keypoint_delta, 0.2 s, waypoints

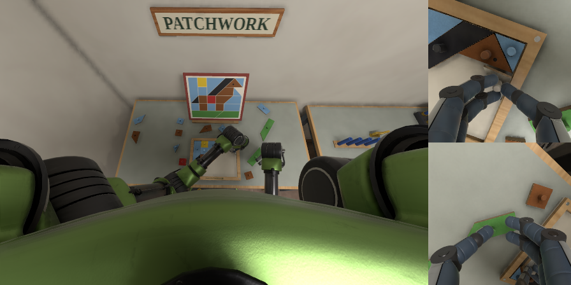R 269 789 204, -10 99 -8, -79 -12 -60, 16, tips 0 -17 145, 12 16 147, -12 15 146. L 127 829 276, -11 99 -2, 97 12 22, 0, tips 0 10 145, 12 -10 147, -12 -5 145. Base. Head -2 69. Camera 1674, 0 93 36, 100 0 0

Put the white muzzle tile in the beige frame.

R499500500503500504497499497t500500500i500501500m500499499 L500505500497500501506502502t500497499i500504498m500500500 B500500500
